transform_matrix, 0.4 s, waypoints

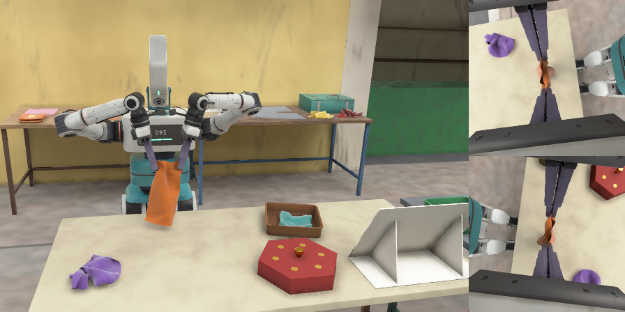R 449 -45 1070, 4 25 -97, 100 -4 3, 2. L 451 56 1069, 4 -26 -96, -100 -1 -4, 2. Base. Camera 2008 -117 1606, -93 23 -30, 23 97 4
right matrix: 0.030 0.999 0.043 0.449 0.967 -0.040 0.252 -0.045 0.253 0.034 -0.967 1.070; gripper: 0.002
left matrix: -0.003 -0.999 0.039 0.451 -0.965 -0.007 -0.264 0.056 0.264 -0.039 -0.964 1.069; gripper: 0.002
base: 0.000 0.000 0.000

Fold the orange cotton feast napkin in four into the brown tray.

right matrix: 0.017 0.999 0.039 0.448 0.967 -0.026 0.255 -0.045 0.255 0.034 -0.966 1.070; gripper: 0.000
left matrix: -0.014 -0.999 0.032 0.449 -0.967 0.006 -0.256 0.056 0.256 -0.034 -0.966 1.070; gripper: 0.004
